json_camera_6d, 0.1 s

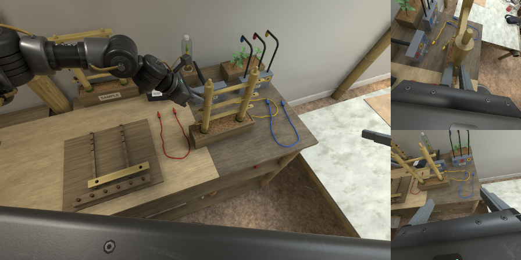R 481 -9 477, -32 -27 91, 92 -34 22, 110. L 11 -114 660, 65 19 74, 35 79 -51, 16. Base. Head 5 57. Camera 794, 0 -54 -84
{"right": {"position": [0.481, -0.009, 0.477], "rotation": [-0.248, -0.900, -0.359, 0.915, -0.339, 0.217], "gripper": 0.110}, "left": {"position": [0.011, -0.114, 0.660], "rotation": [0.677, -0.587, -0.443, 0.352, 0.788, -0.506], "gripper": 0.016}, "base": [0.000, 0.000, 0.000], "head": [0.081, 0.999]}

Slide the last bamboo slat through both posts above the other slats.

{"right": {"position": [0.481, -0.009, 0.477], "rotation": [-0.248, -0.900, -0.359, 0.915, -0.339, 0.217], "gripper": 0.110}, "left": {"position": [0.011, -0.113, 0.660], "rotation": [0.677, -0.587, -0.444, 0.352, 0.788, -0.506], "gripper": 0.031}, "base": [0.000, 0.000, 0.000], "head": [0.081, 0.998]}
